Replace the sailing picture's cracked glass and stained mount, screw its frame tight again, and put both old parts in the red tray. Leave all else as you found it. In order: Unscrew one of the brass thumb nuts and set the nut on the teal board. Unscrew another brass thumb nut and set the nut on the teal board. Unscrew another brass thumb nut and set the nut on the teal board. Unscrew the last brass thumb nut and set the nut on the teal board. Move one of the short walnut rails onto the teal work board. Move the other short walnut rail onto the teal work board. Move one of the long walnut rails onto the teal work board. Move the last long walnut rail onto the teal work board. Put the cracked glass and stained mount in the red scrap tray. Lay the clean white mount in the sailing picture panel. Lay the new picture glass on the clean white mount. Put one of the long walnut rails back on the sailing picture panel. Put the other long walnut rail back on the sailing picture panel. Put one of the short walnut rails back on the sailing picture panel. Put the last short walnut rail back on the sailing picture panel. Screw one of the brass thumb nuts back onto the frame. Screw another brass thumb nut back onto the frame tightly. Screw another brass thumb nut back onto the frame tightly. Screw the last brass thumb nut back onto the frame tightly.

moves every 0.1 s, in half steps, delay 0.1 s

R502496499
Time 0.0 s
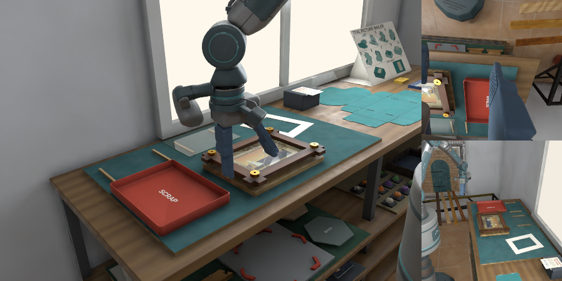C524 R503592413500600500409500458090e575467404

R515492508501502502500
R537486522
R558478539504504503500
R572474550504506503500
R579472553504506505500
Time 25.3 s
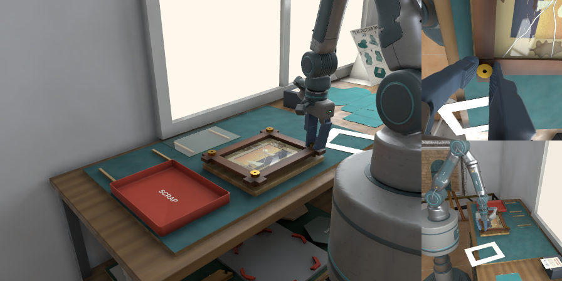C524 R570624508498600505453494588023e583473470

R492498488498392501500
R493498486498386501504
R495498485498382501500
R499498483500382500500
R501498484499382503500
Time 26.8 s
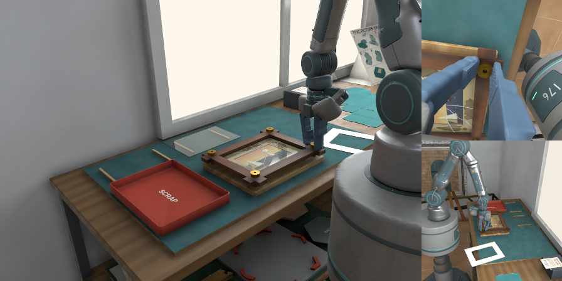C524 R574624502503600495558495419023e583473470

R508498507499382498500
R506498508499382498500
R502498510499382498500
R501498506500404500510
R501498502500450500509
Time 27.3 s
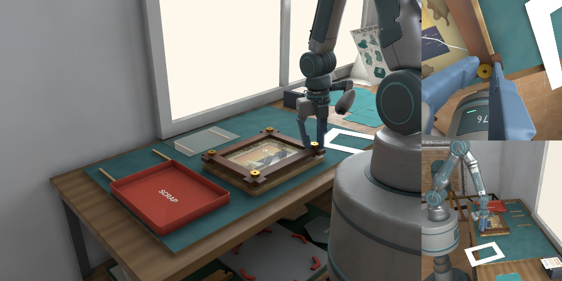C524 R575624505506600500599494514023e583473470

hold
hold
R502498499
R503496501
R503496496500522500500
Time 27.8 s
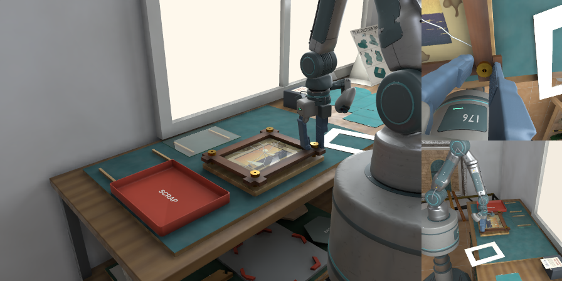C524 R575624505506600501596494526032e583473470

R502498490500568500500
R501498484500604500500
R497498484500616500500
R495498485500618500500
R491498486499618498500
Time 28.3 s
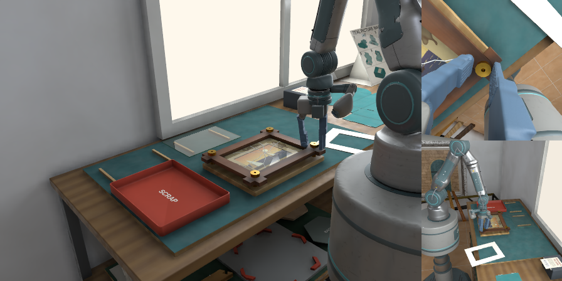C524 R575624503505600497587494451032e583473470

R488498488499618498500
R485498492500618500500
R487498495500616500500
R486498498502616499500
R485498501502618499500
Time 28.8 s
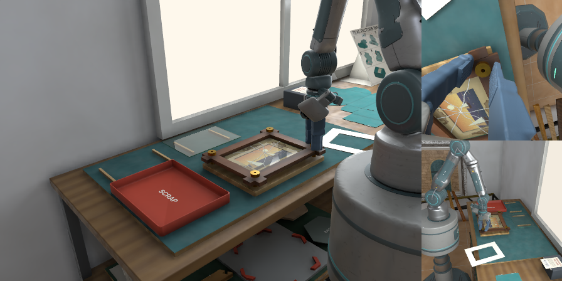C524 R572624501500600493495493400032e583473470

R486498504501618502500
R490498507501618502500
R491498509500616500500
R493498512502616499500
R495498513502618499500
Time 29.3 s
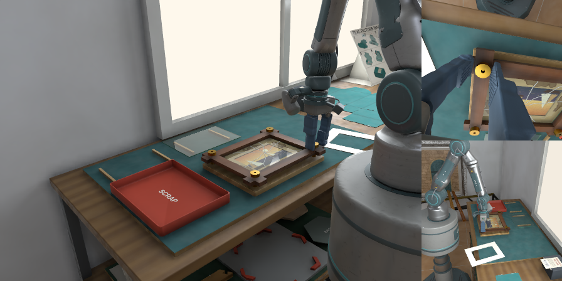C524 R568624503494600497409494460032e583473470

R501498511500618500500
R503498512500618500500
R506498513502614499500
R508498512502610499500
R510498506502608499500
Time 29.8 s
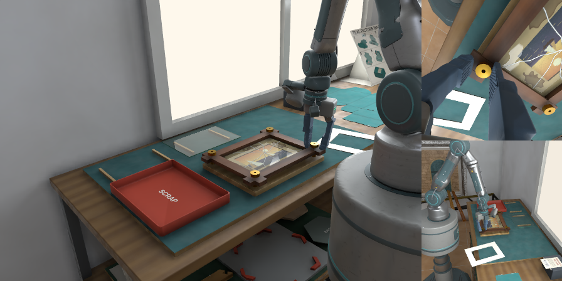C524 R569624507495600504422494563032e583473470

R513498505502608499500
R514498502500608500500
R513498500500608500500
R514498498502608499500
R513498494501610497500
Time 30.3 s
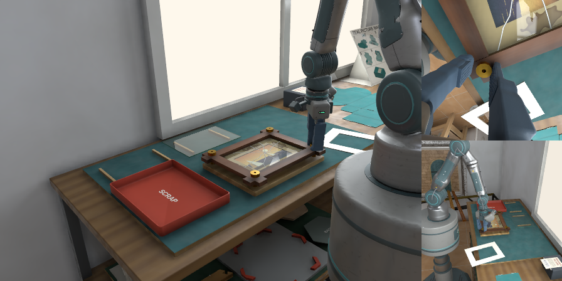C524 R573624508501600506522494597032e583473470

R514498491499612498496
R508498494500578500500
R502498495500532500485
hold
R498498496
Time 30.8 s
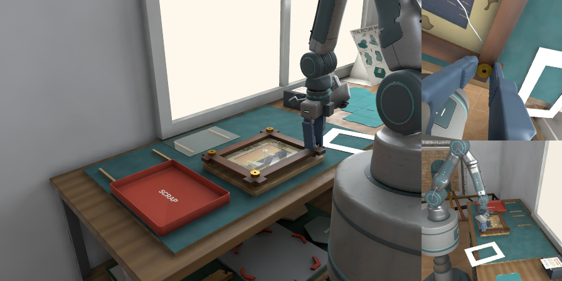C524 R574624507505600504571494571024e583473470

hold
hold
R498498496500500500490
hold
hold
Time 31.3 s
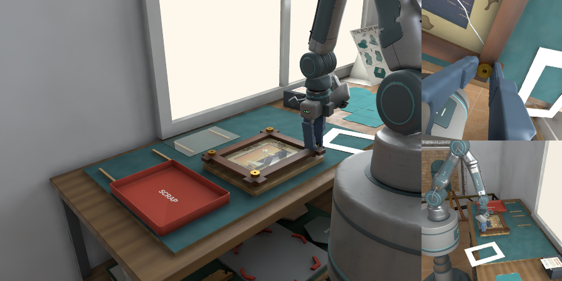C524 R574624507505600504570494571024e582473470

R496498500500450500500
R490498502500402500500
R487498502500388500500
R488498499499390503500
R487498495499392503500
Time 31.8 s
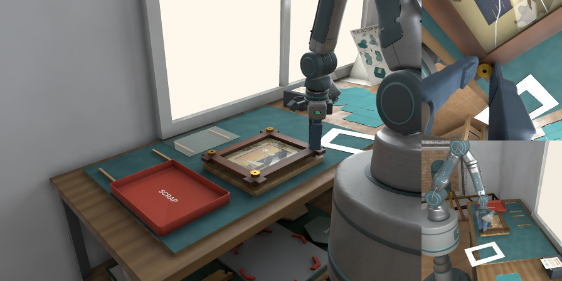C524 R572624508502600506511494599024e582473470

R488498493500392500500
R489498490500392500500
R490498489500392500500
R492498488499392503500
R493498486498386501500
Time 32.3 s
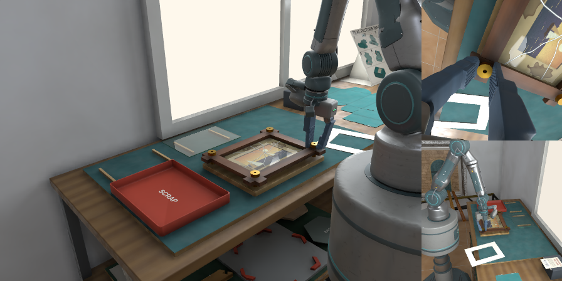C524 R569624507495600504416494554023e583473470

R495498485500384500500
R499498483500382500500
R501498484498382501500
R504498485498382501500
R507498486498382501500
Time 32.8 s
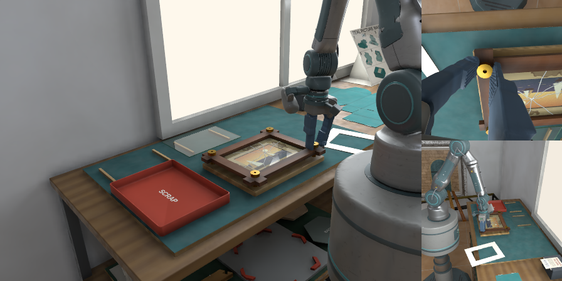C524 R569624504495600498409494459023e583473470

R509498487498382501500
R510498489498382501500
R512498492498384501504
R513498494498384501500
R514498496498382501500
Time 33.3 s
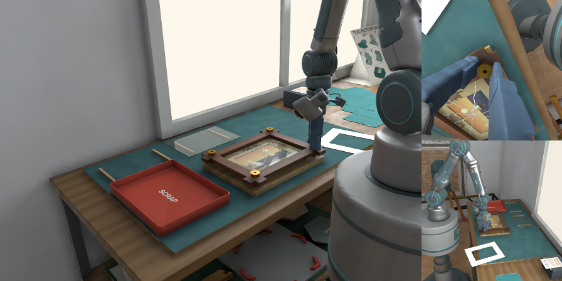C524 R572624502499600494495494400023e583473470

R513498498497382499500
R512498501499382498500
R509498505499382498500
R508498507499382498500
R506498508500382500500
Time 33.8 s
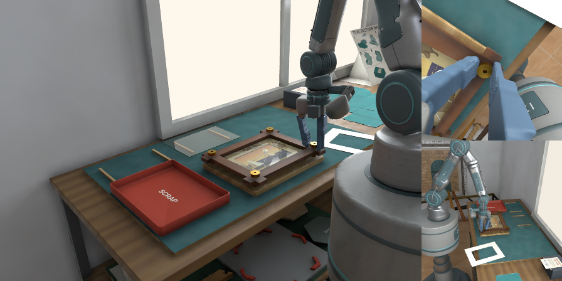C524 R575624504505600498592494462023e583473470

R502498510500382500500
R501498506499404498510
R501498502500450500509
hold
hold
